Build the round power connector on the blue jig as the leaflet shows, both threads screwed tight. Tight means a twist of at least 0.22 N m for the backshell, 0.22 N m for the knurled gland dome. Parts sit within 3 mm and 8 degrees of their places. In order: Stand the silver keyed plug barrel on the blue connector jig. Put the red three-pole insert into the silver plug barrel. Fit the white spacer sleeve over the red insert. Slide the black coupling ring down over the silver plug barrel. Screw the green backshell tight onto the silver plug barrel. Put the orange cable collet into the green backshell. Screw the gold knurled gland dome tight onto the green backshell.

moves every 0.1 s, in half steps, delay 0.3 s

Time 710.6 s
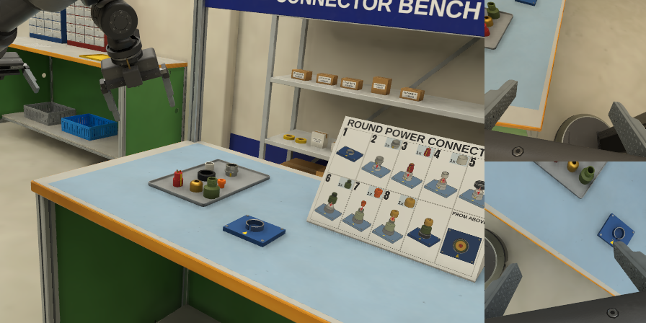C519 R451565514522591536594470517110e446490430 L352575581562559448437498422110e256559634

hold
B500500497
B500500490
B500500480
R500500498 B500500469
B500500460
R501500496 L503500496 B500500451
R501500496 B500500443
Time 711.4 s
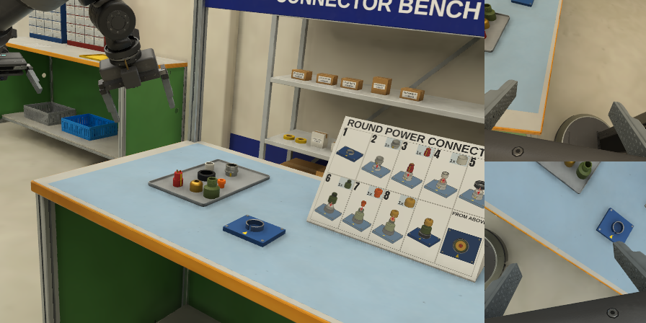C519 R452565509523591535594470514110e444490426 L355575580560559446434498425110e259559635

B500500435
B500500428
B500500424
R500500498 B500500420
L500498498 B500500418
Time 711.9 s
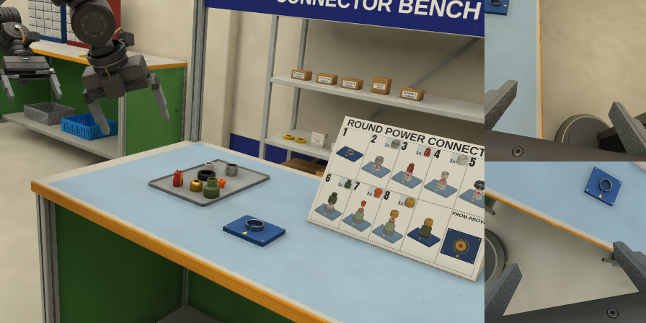C519 R452565480530591530595470495110e430490402 L372575568548559435421498439110e287559642

R498500498 B500500416
L500500500 B500500415
B500500416
B500500418
B500500422
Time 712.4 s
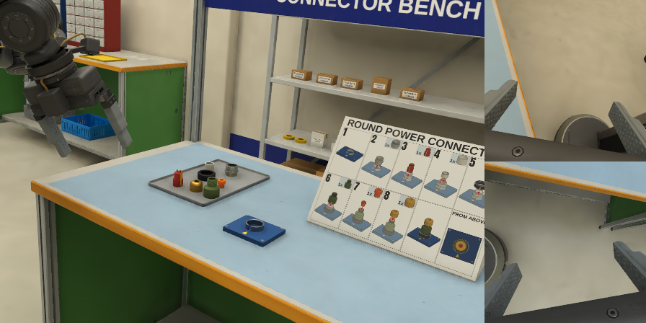C519 R441565434538591519589470465110e391491365 L394575544525559423405498468110e340559640

B500500428
R500498502 B500500433
B500500440
B500500448
B500500456
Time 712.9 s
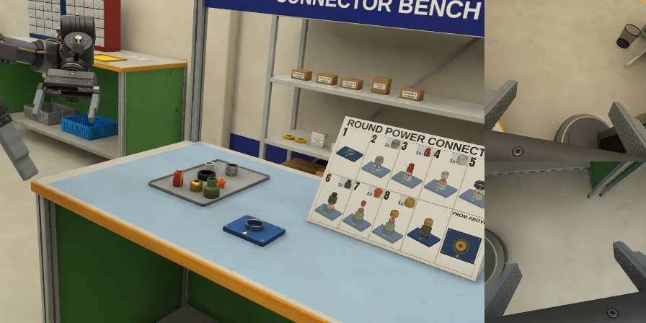C519 R422565403541591509577470444110e360491350 L404575521505559419400498493110e373559629

R502500502 L500500502 B500500466
L499500504 B500500475
B500500486
R501498504 B502500495
B511500500
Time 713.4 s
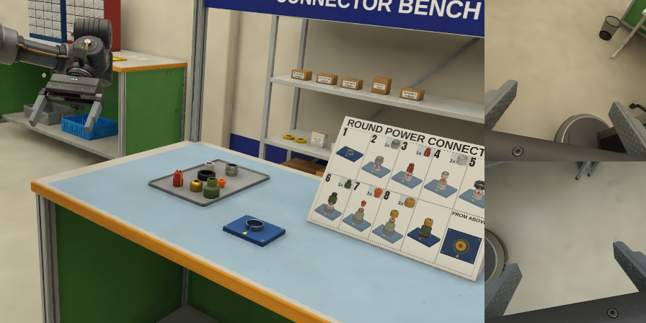C519 R406565385542591502566470431110e332490343 L407575504491559420400498510110e398559614

L502500502 B525500500
B540500500
B551500500
B559500500
B563500499
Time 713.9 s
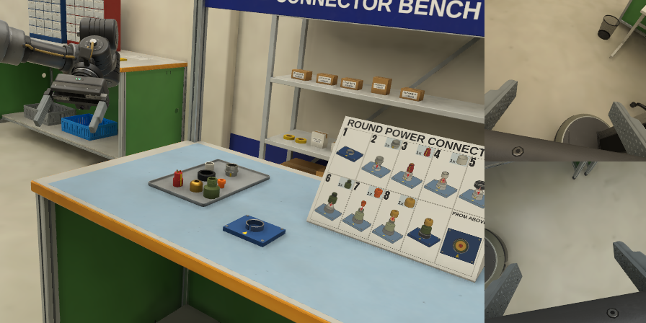C519 R412564384543590501565470431110e340490343 L415574504491559420401499511110e408559613

B562500499
B557500499
B547500500
B535500500
B520500500
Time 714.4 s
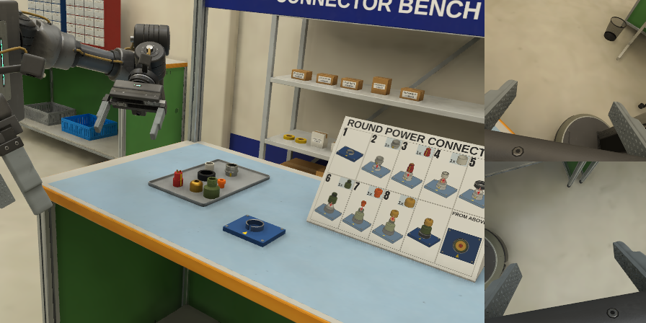C519 R442565384542591501566470431110e365490343 L445575503490559420401498511110e433559613

hold
hold
hold
hold
hold
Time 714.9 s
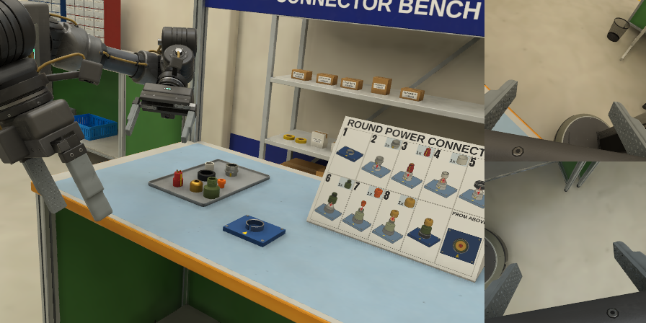C519 R455565383542591501566471430110e380490342 L458575503490559420401498511110e449559613

hold
hold
hold
hold
hold
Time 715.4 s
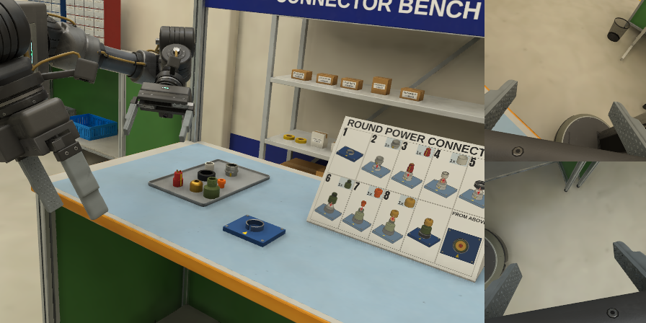C519 R455565383542591501566471430110e380490342 L458575503490559420401498511110e449559613

L506506511502500500500
L514514526506498503495
L523526552512496504500
L531536577518494505491
L540546601523492505500e467468548
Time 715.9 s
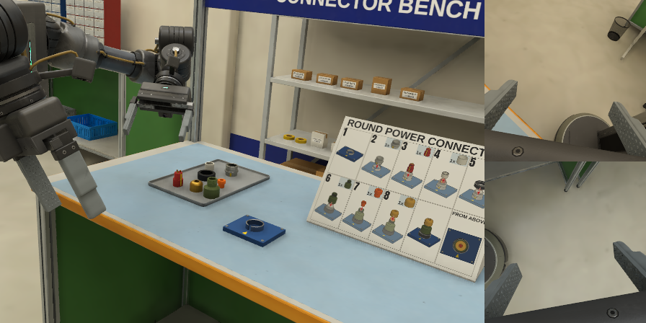C519 R454565383542591501566470430110e380490342 L459576505490560421401497510109e448559614

L546552614527490506496e466450550
L551556621530490504500e467438548
L553556623530488504495e470436540
L548556626530486504500e475440533
L548554630530486504496e474446525
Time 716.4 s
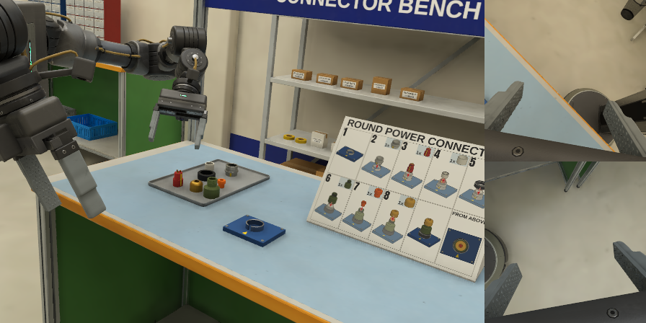C519 R454565384542591501566470431110e380490342 L469588530492574434400492502096e440549625

L547552636530486502500e481450519
L547552638530486502495e488456512
L546550640532484503500e495454507
L546548640532484501495e500466500
L546546642534482501500e507470495
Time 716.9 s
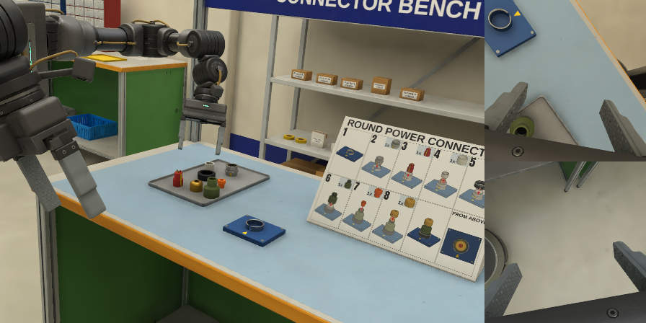C519 R454565383542591501566470431110e380490342 L481602564496588454401489488082e434536632

L541544646534482501496e512474490
L539542647534482501500e516478486
L539538647532484501496e520490485
L533534634530486500500e523500481
L528528615528486500500
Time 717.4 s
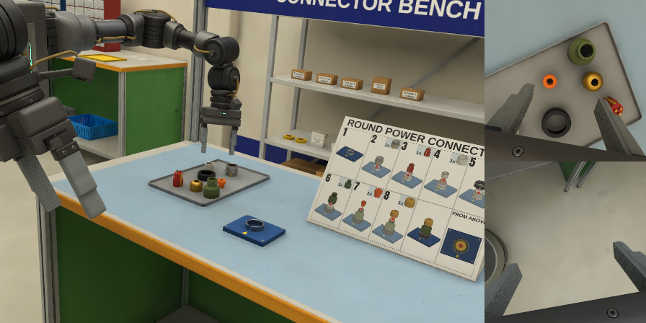C519 R454565383542591501566470431110e380490342 L492613601499598479405493470073e435528631

L520518582520490499500
L513510550514494500500
L507506521
L503502505
L502500498
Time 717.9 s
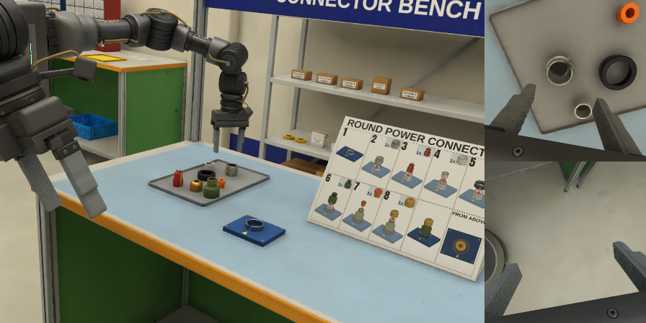C519 R454565383542591501566470431110e380490342 L498619628500600498408499460069e440529626

hold
L500502498500500500496
L503510494500502500500
L508522489500504500489
L513540480500506500500
L516552474500506500500
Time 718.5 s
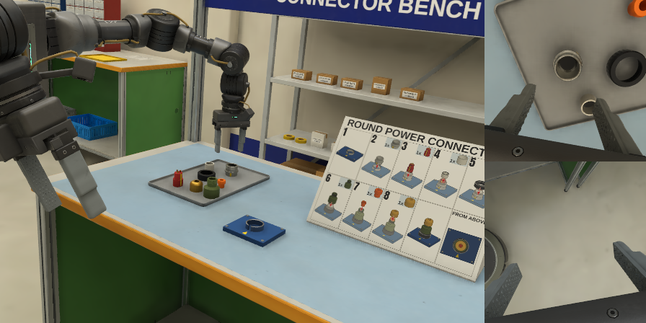C519 R454565383542591501566470431110e380490342 L498620628500600500409500459069e441530626

L514548476
L511534483500504498470
L505516491
hold
hold
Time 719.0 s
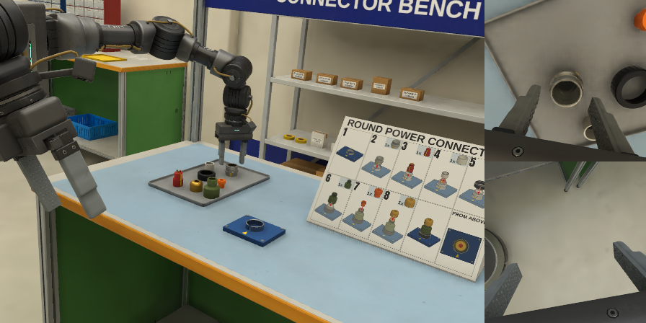C519 R454565383542591501566470430110e380490342 L501629624499600500407499463058e445535622

hold
hold
L500486500
L500472498
L501460490500502500500
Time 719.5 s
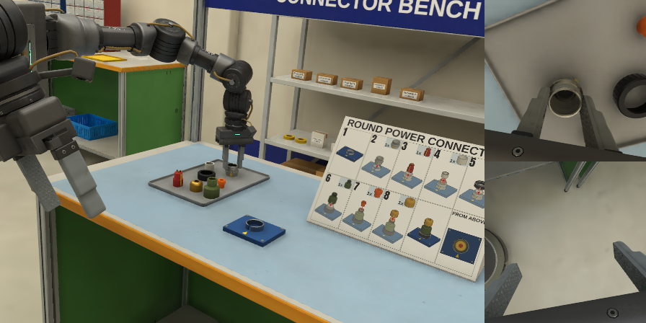C519 R454565383542591501566470431110e380490342 L502631622500600500407500464037e446536621

L504460474500506500500
L510472443500510500500
L515488411500516500500
L519498386500520502500
L520500374500520502500
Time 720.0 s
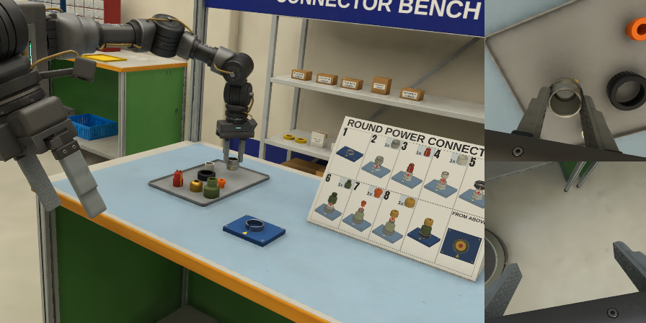C519 R454565384542591501566470431110e380490342 L502625620500600500406500466037e445532622

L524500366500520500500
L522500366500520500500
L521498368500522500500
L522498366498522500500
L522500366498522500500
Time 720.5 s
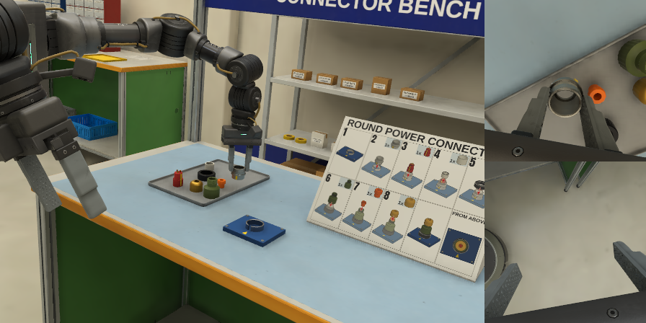C519 R454565383542591501566470430110e380490342 L507623592500600500402500482037e454531611

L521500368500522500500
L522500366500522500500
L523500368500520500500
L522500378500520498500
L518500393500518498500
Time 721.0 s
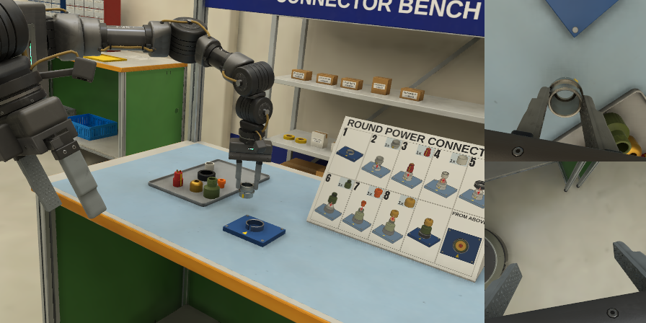C519 R454565383542591501566470431110e380490342 L513623554500600500400500503037e468532583

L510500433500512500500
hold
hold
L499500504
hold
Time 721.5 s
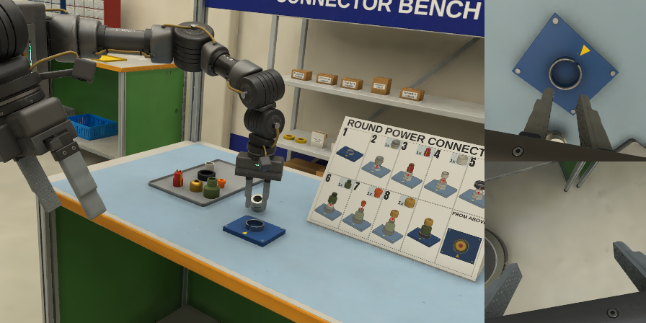C519 R454565383542591501566470430110e380490342 L517623528499600501402499517028e471533562

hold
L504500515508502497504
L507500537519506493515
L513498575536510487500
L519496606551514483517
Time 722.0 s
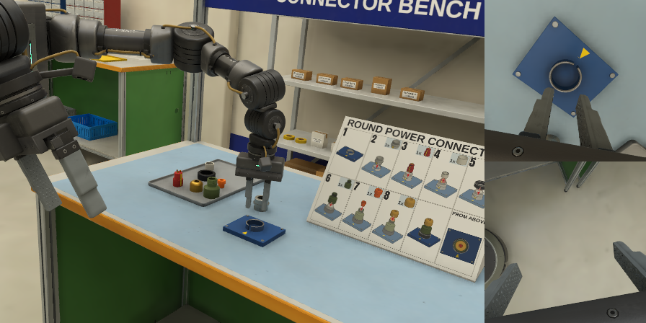C519 R454565383542591501566470431110e380490342 L517623529500600501402500517028e471533562

L521496622559516484500
L521500618561516487504
L517506591548512489500
L510514558533508493500
L504512529517504496500
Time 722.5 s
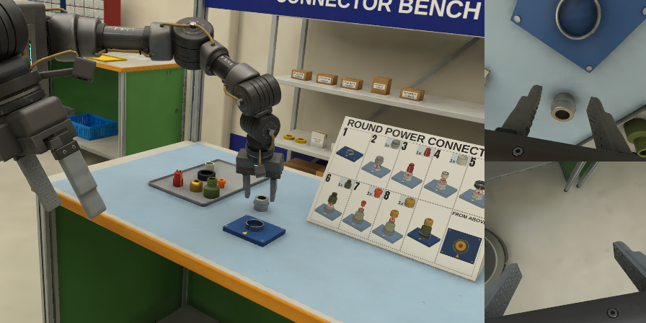C519 R454565383542591501566470431110e380490342 L521623549511594532404502527055e472531560

L501506510506502499500
hold
hold
L500504500
L500510500
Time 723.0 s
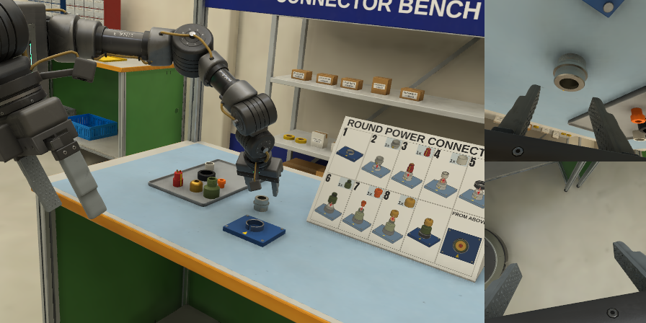C519 R454565383542591501566470431110e380490342 L524625562519582554406500534059e472535556

L500520500
L500524500
L498522500
L500514500500500500469
hold
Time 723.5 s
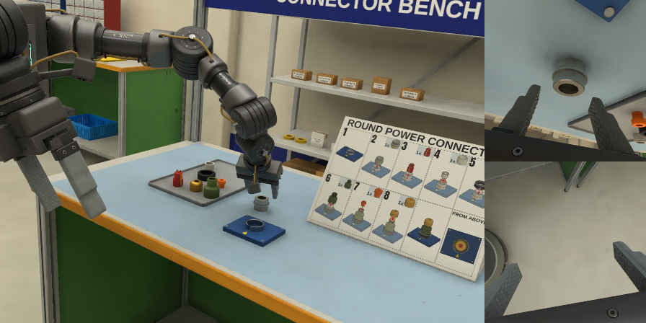C519 R454565383542591501566470431110e380490342 L523629562519582554406500534059e472538555

hold
L498500502
hold
hold
L500500500
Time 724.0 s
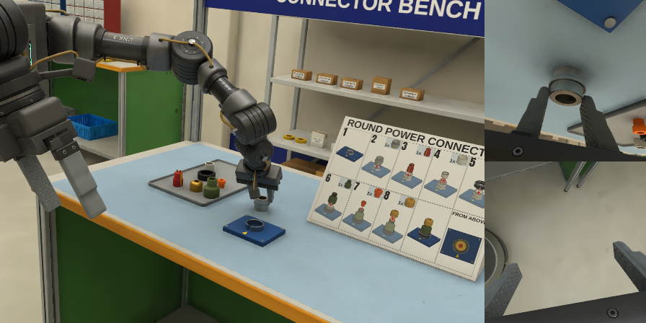C519 R454565383542591501566470430110e380490342 L523630562519582554406500534037e472539555

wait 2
L500486500
L498472500496500499500
L498468500486498500500e500456538
L494474499473496502500e497456564
L490488499457494506500e490462596
L488500498445494506500
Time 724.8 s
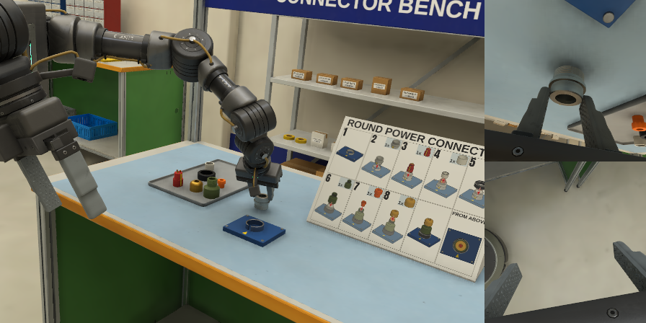C519 R454565383542591501566470430110e380490342 L523627562519583552406501534037e472534558

L488504498438494507500
L488502496436492509500
L487500494436492511500
L487500494436492511500
L487498494435494513500
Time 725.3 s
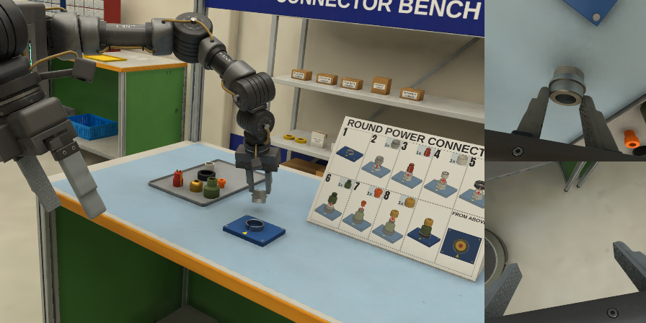C519 R454565383542591501566470431110e380490342 L521625561513598515404509527037e467529586

L486496496435494513500
L486498496437494515500
L486500498437492515500
L488510496439494515500
L488522498443494516500
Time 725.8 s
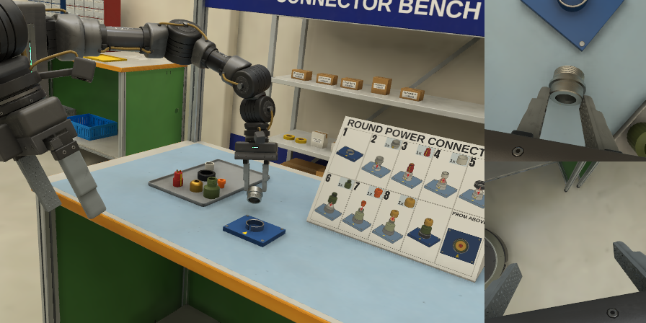C519 R454565383542591501566470430110e380490342 L518625560504594466402510516037e459536603

L490532499452496513500
L492536499464496511500e501562478
L496532499479498507500e501542480
L496522499e502524486
Le501510494
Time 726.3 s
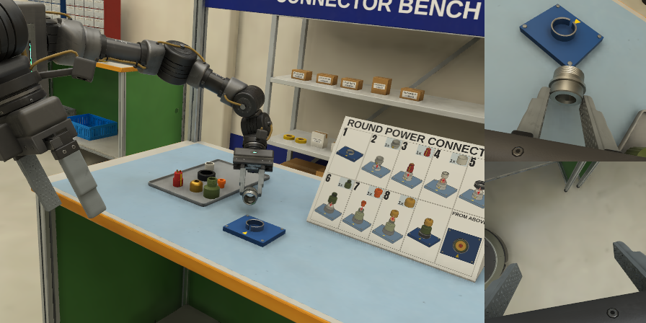C519 R454565383542591501566470431110e380490342 L515629559496563422400502507037e456554604

L498502500500500500500
hold
hold
hold
L500504500
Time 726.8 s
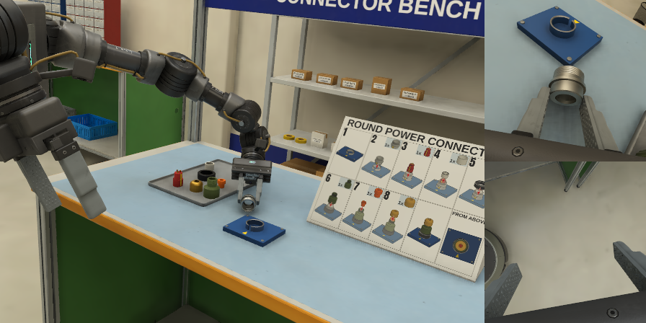C519 R454565383542591501566470431110e380490342 L514633560495558419400500506037e456558603

L500510500
L500512500
L500500500
hold
hold
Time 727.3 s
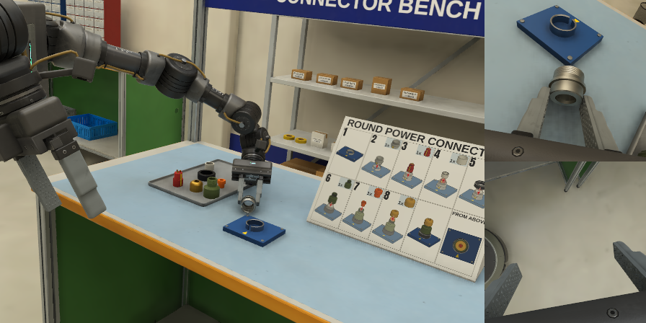C519 R454565383542591501566470431110e380490342 L514634559495557418400500507037e457558602

hold
hold
hold
L500500500500500500520
hold
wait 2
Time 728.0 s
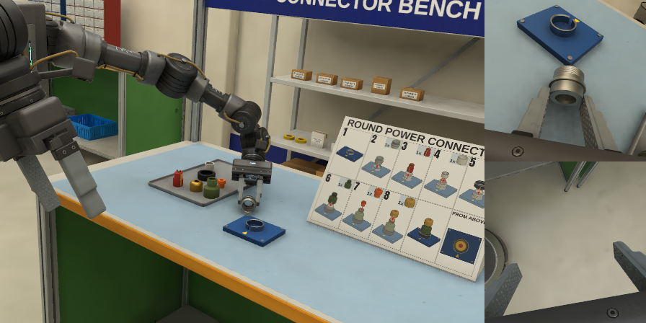C519 R454565383542591501566470430110e380490342 L514634559495558419400500506037e457558602

hold
L498498498508500499500
L499498496520500499500
L501496492541500498500e503438519
L499496490563500497500e513418506
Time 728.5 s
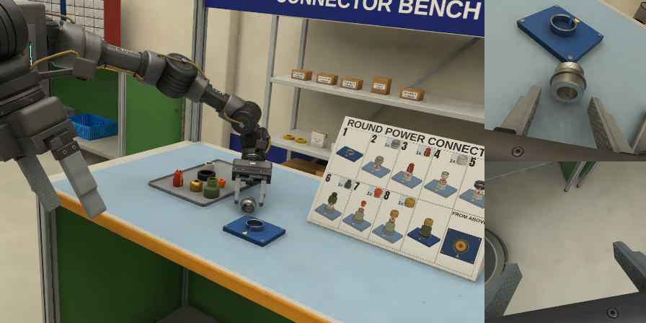C519 R454565383542591501566470431110e380490342 L514634559495558419400500506057e456558602

L498494488580500493500e527412482
L496496485590500495500e537428441
L498498488592500495500e549442402
L500498488592502495500e556454363
L501498490590502495500e551470332
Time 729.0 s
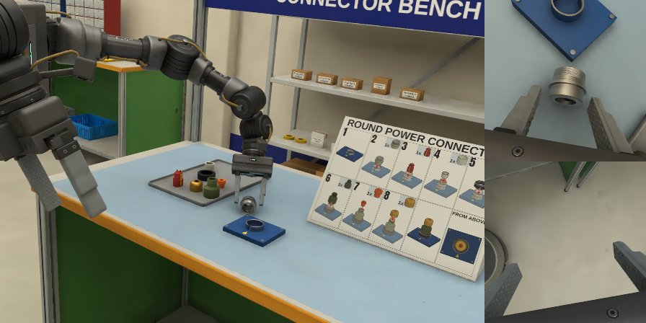C519 R454565384542591501565470431110e380490342 L514633557497589455400500506057e461540600

L501500490586500494500e542494312
L499500490570500494500e525512332
L499498490549500495500
L499498496527500498500
hold
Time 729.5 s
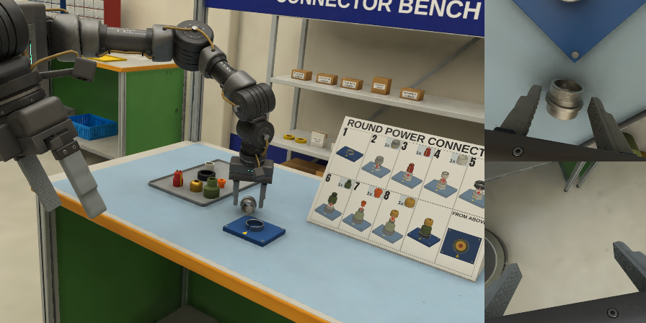C519 R454565383542591501566470431110e380490343 L514633554502595530400500507057e472535561

hold
hold
hold
hold
hold
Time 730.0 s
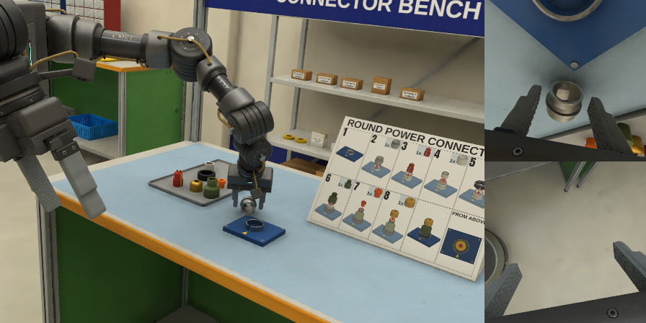C519 R454565383542591501566470431110e380490342 L514633554503589545400500506057e472537552

L500500498
hold
hold
hold
L499504492514502500500
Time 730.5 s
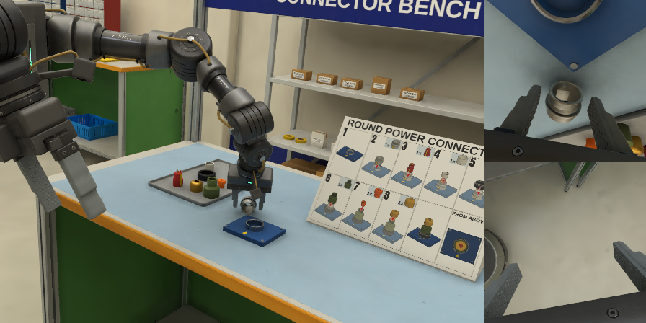C519 R454565383542591501566470430110e380490342 L514633553503589545400500507057e472537552

L500506484527502498471
L499504482520502499500
hold
hold
hold
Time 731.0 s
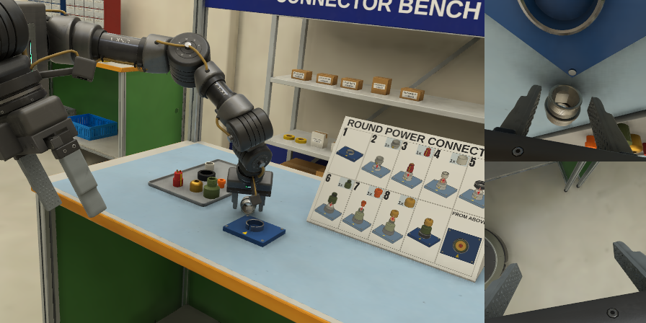C519 R454565384542591501565470431110e380490342 L514634552504585552400500507057e471541544

hold
hold
L500502498502500500500
hold
hold
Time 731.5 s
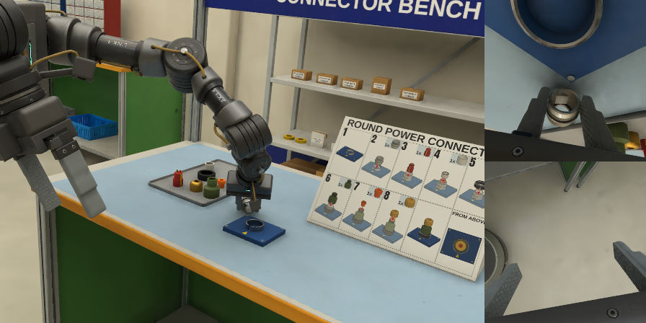C519 R454565384542591501566470431110e380490342 L514634551504583555400500508037e470542541

hold
hold
hold
hold
hold
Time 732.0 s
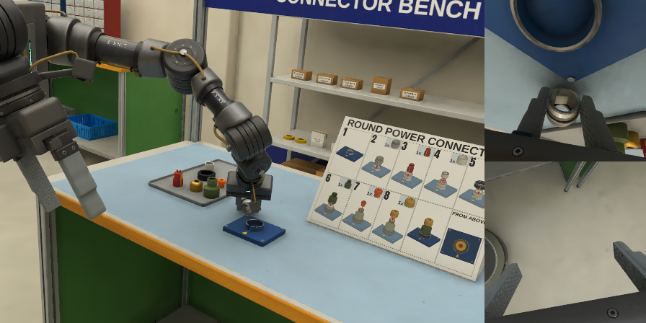C519 R454565383542591501566470431110e380490342 L514634550504583556400500508037e470542540

hold
L500484502496500499500
L500468502494500499500
L503460505482500499500
L501468504468498499500
L503482505451498501500
L501496504439498501500
